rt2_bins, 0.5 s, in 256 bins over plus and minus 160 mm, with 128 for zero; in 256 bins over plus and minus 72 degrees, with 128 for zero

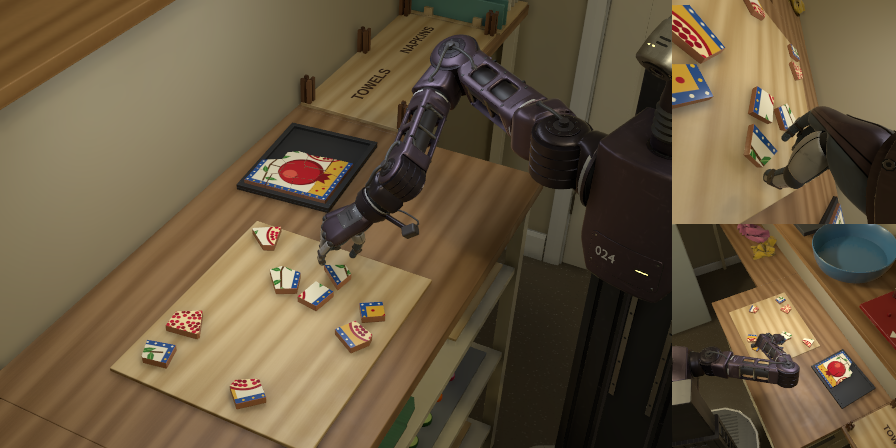R 263 -458 49, -12 -27 -95, 91 -42 1, 29, tips 12 11 104, 13 68 105, 6 36 62, -8 34 56, -18 33 50. Base. Camera 1232 468 1138, -57 -55 -60, -70 72 1

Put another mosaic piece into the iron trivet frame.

0 130 132 127 128 128 129 163 128 128 128 128 128 128 128 128 128 128 128 128 128 128 128 128 128 128
